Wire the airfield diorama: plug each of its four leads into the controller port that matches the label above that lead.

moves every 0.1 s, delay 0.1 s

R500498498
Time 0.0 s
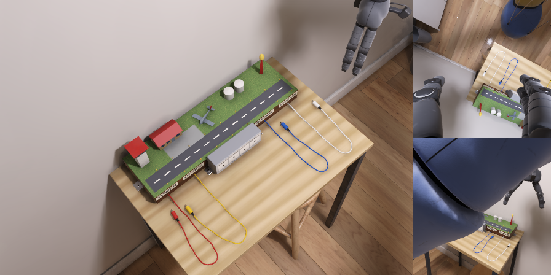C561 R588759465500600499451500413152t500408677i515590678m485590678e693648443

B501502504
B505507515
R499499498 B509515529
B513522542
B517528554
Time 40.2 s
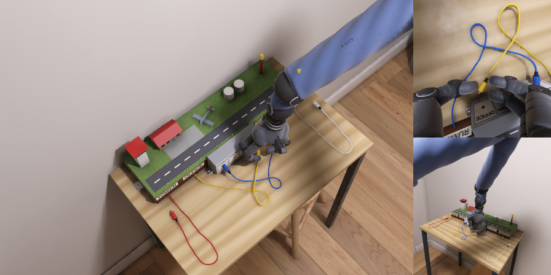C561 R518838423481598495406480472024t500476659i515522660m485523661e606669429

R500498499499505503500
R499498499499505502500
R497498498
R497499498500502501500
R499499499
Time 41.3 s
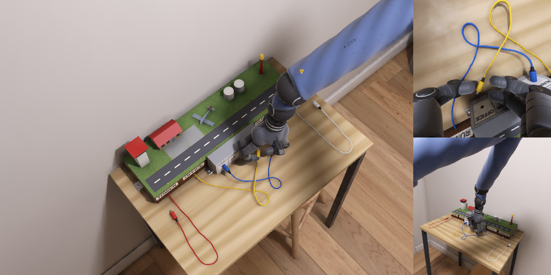C561 R516838423481598495405480474030t500473659i515525660m485525660e606671429

R497501498503487493500m500505500
R498501498503487493500m500502500
R498501498503487492500m500499500
R498501498503488492500
R498501497503488493500m500498500
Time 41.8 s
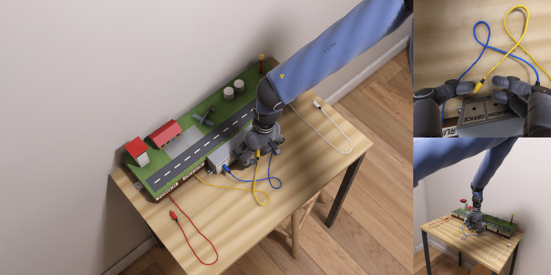C561 R515840422495600498413494452034t500471659i515527660m485528660e595673430

R499501498503490494500
R500503499
R500504500
R500504500
R500503500
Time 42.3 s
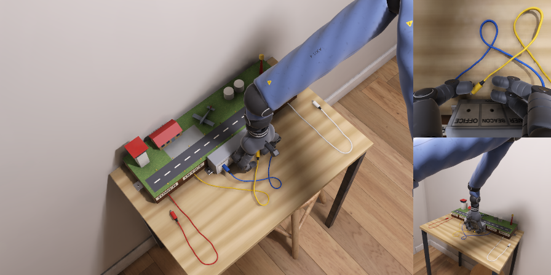C561 R514842422500600500417500444034t500471659i515527660m485527660e590676431

R500504499
R501504499
R501505499
R501504499e496506503
R501504499
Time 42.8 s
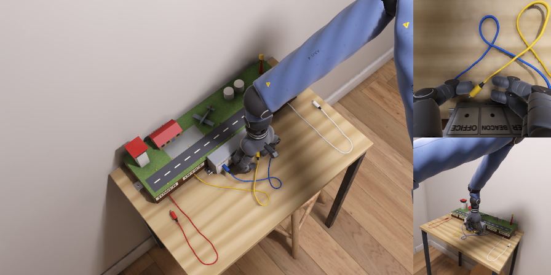C561 R514845422500600500417500444033t500471658i515527659m485527660e589678432

R501498499
Ri500500501m500500501
hold
hold
hold
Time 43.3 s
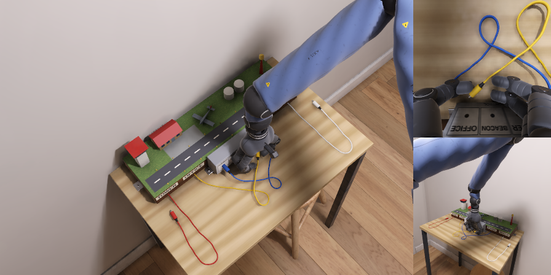C561 R514845422500600500417500444033t500471659i515527660m485527660e589678432

hold
Rt500503500i500498500m500497500
Rt500511500i500489500m500489500
Rt500502499i500498499m500498499
Rt500506497i500495498m500495498
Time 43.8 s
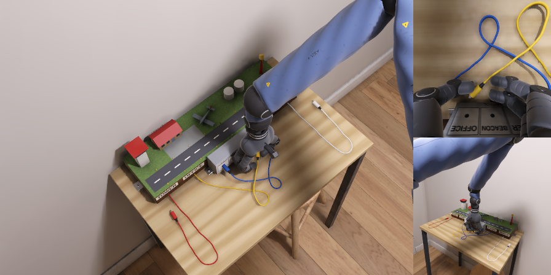C561 R514845422500600500417500444021t500478659i515521660m485521660e589678432

Rt500510494i500492496m500492496
Rt500512494i500490496m500490496
R501498499t500500503i500497502m500497502
Rt500494504i500503503m500503503
Rt500499502i500500501m500499501
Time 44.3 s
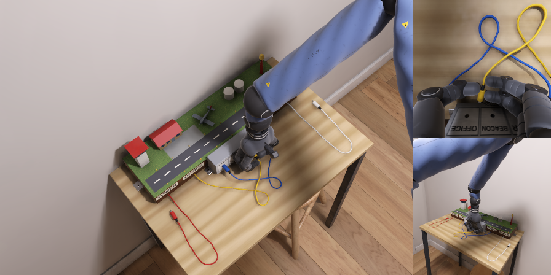C561 R514845422500600500417500444011t500482657i515516659m485516659e589677432

Rt500507497i500494498m500494498
hold
Rt500500501i500501501m500501501
Rt500501501i500500501m500499501
Rt500500501i500501501m500500501
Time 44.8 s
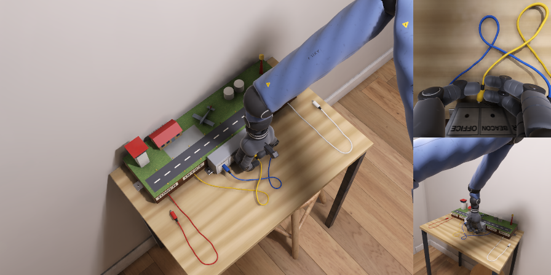C561 R514845422500600500417500444007t500485657i515514659m485514659e589677432

R500497500500497500500t500503499i500498499m500497499
R499495502500495500500t500505498i500496498m500496498
R499495502500496500500
Ri500497499
Rt500505498i500496499m500495498
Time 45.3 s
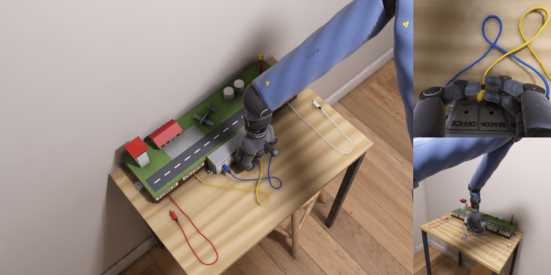C561 R514844423500600500420500440004t500487657i515513658m485514659e588677432

Rt500507497i500495498m500493497
Rt500508496i500494498m500492497
Rt500509495i500493497m500491496
Rt500511494i500492497m500490496
Rm500489495
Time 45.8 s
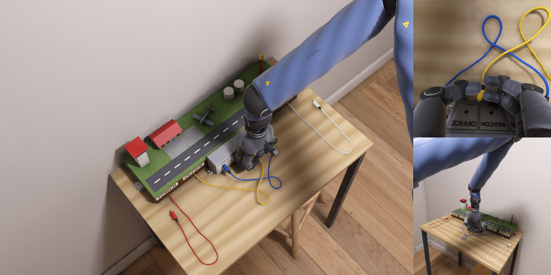C561 R514844423500600500420500440001t500488657i515510658m485513659e588677432

Rt500512493
Ri500493496
Rm500488495
Rt500512493
hold
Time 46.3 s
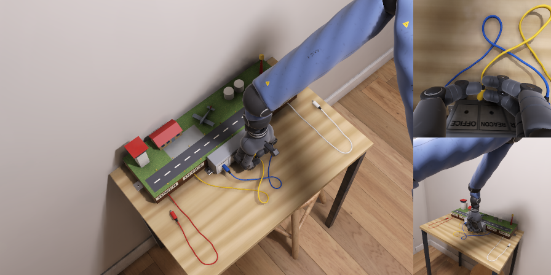C561 R514844423500600500420500440000t500488658i515509658m485513660e588677432

hold
R501498498
R503498497
R504499495t500511493i500494497m500489495
R504498495t500508496i500496499m500492497
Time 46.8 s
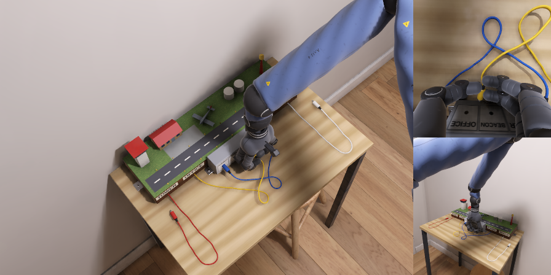C561 R514844422500600500420500440000t500488658i515509658m485513660e589676432

R504498495t500506497i500498499m500493497
R504498496
R502499497m500493497
hold
hold
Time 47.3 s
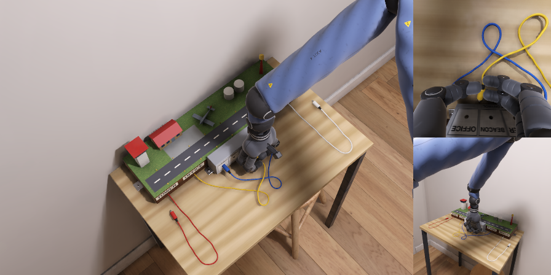C561 R515844421500600500420500440001t500488659i515510659m485513660e589676431

R501498499
hold
hold
R501499498500503500500
R501498497500507500500
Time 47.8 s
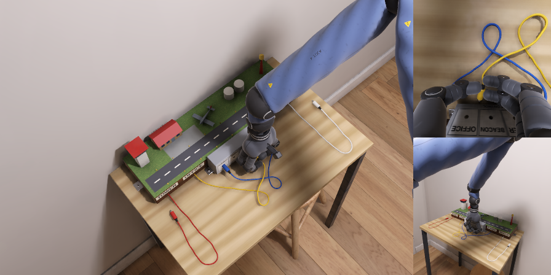C561 R515843421500600500419500441001t500488659i515510659m485513660e589676432

R501498495500511500500
R501498493500515501500
R500498493500516501500t500507496i500496498
R500498493500515500500t500508495i500495497m500491496
R500499493500514500500t500509494i500494497m500490495e499506503
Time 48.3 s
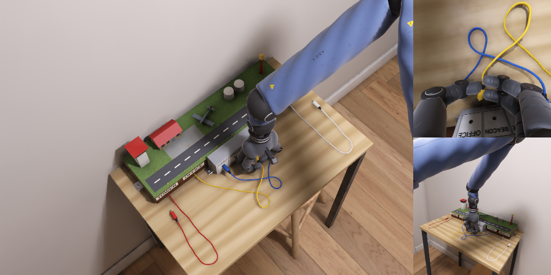C561 R515843418500600500407500464001t500488659i515510659m485513661e591678433

R500499494500514500500t500511494i500493497m500489495
R500498495500513500500t500512493i500493496m500488494
R500498495500511500500t500513492i500492496m500487494
R500498496500508500500i500492495
R500499497500506500500t500512492i500493496m500488494
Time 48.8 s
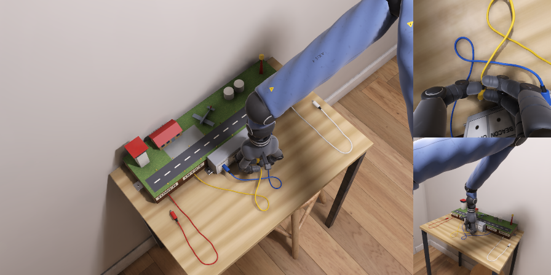C561 R515843416500600500401500485000t500488659i515508659m485513661e591680433

Rt500511494i500494497m500489495
Rt500507495i500497498m500492496
Rt500506496i500498498m500492497
Ri500497498
hold
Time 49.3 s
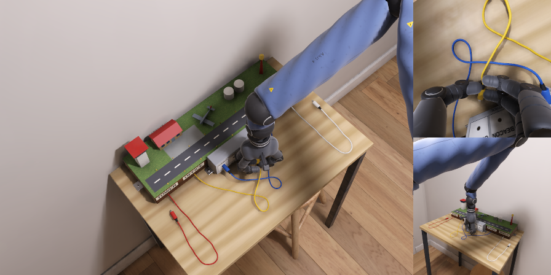C561 R515843415500600500401500487001t500488659i515509660m485513661e591680434

Rt500505496i500498498m500493497
Rt500500498i500502499m500498498
Rt500495500i500507500m500503499
Rt500493500i500508500m500505499
R501498499t500493501i500507501m500505500
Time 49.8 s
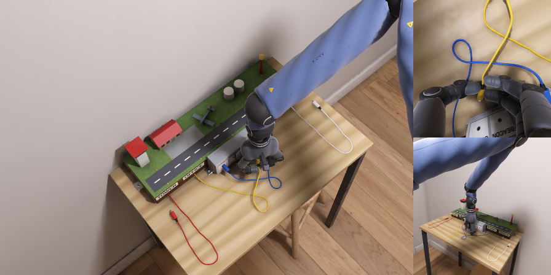C561 R515843415500600500401500487009t500484659i515515659m485515660e591680434

Rt500496500i500504501
Rt500499500
hold
hold
hold
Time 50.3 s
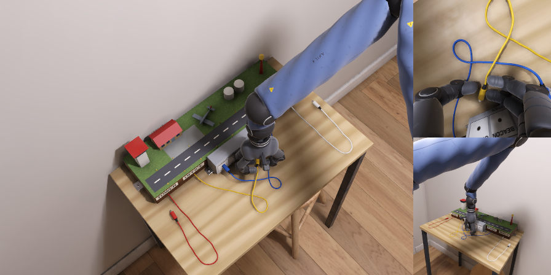C561 R515843415500600500401500487016t500480659i515518660m485518660e592680434

hold
hold
Rt500496500i500504500m500504500
Rt500495500i500505500m500505500
hold
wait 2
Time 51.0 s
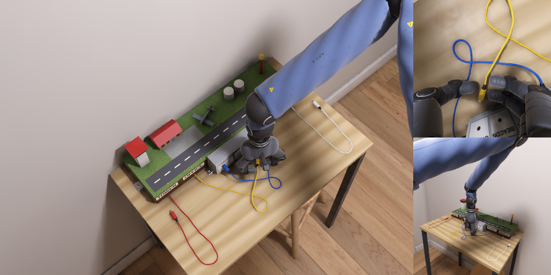C561 R515843415500600500401500487026t500475659i515523660m485523660e592680434

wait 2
R501497498
R500495498
R500493499
R500493499
R500494498
R500494498
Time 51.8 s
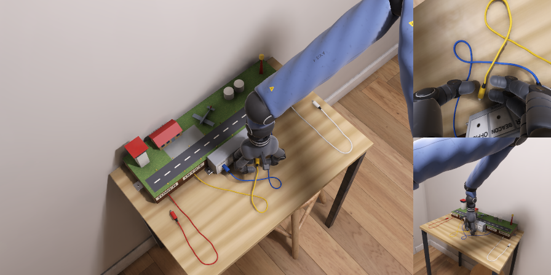C561 R515841415500600500401500487026t500475659i515523660m485523660e592679433

hold
R501497499
hold
hold
R501499500500501502500t500506500i500495500m500495500
R501500502500500506500
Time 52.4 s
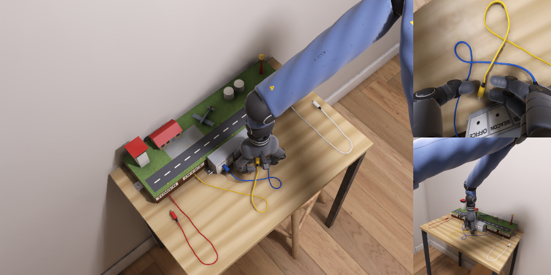C561 R515840415500600500401500487025t500475659i515523660m485523660e593678433

R502501504499499509500i500495500m500495500
R502501504499499510500t500501499i500499499m500499499
R502502503500500508500t500503498i500497498m500497498
R500503501t500499500i500499500m500499500
R500503500t500501499i500497499m500497499
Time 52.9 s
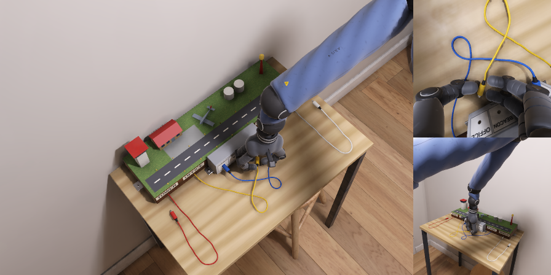C561 R515842417487599499402486487013t500482658i515518659m485518659e600676432

Rt500498501i500501501m500501501
R501499499t500502500i500499500m500499500
Rt500499501i500501501m500501501
Rt500500501m500500501
R500498498500501500500t500504501i500496501m500496501
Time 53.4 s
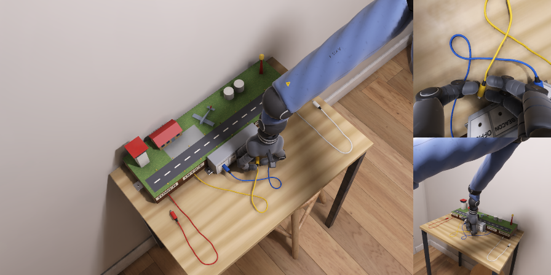C561 R514843417486599499402486487013t500482658i515517660m485517660e600677433

R500499497499503500500t500505500i500495500
Rt500505500i500495500m500495500
Rt500504500i500494500m500495500
R501498499t500499500i500495500m500499500
Ri500494499
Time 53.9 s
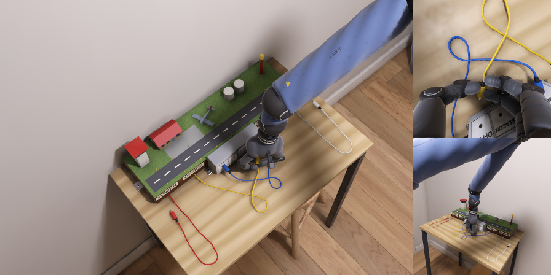C561 R514843416486599498401486490004t500486660i515512661m485513661e600677433

Ri500494499m500500499
Ri500494499
Rt500503498i500498498m500497498
Rt500509496i500495496m500493497
Rt500513493i500492494m500489495
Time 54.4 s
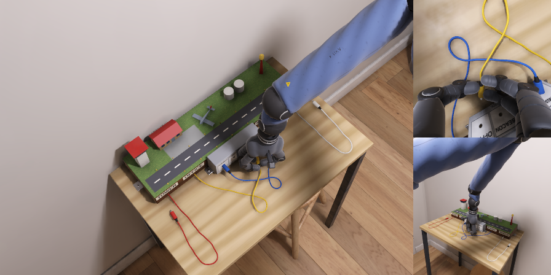C561 R514843416486599498401486490003t500484659i515507661m485513660e600677433

R501497499t500514492i500490494m500488494
R501496499501498500500i500489493
R502494500502494499500t500514491m500487493
R502491500503491498500
R503489501503488498500
